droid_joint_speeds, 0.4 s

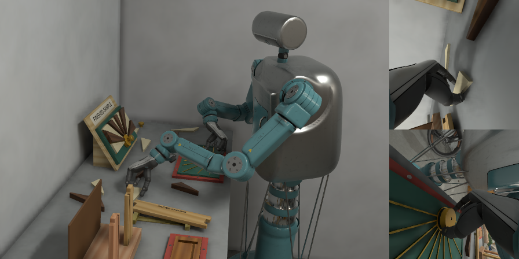R joints 0 36 -11 129 78 -91 -110, 282 -154 804, 32 37 -87, -75 67 0, 32, tips 15 14 124, 15 77 125, 6 45 63. L joints 45 7 -46 77 -12 -76 19, 609 143 775, 13 51 -85, -97 25 0, 17, tips 15 -24 125, 15 -69 126, 6 -43 74. Torso joints 271. Base. Camera 604 1552 1529, -13 -93 -34, -99 11 7

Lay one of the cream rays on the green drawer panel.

[-0.03, -0.01, -0.03, -0.06, -0.03, 0.04, -0.07, 0.82, -0.002, -0.021, 0.002, -0.003, 0.021, 0.003, 0.000, 0.000, 0.000, 0.00, 0.00, 0.00, 0.00, 0.00, 0.00, 0.00, 1.00, 0.000, -0.013, -0.004, 0.002, 0.015, -0.004, 0.001, 0.000, -0.007, 0.000, 0.000, 0.000, 0.000]
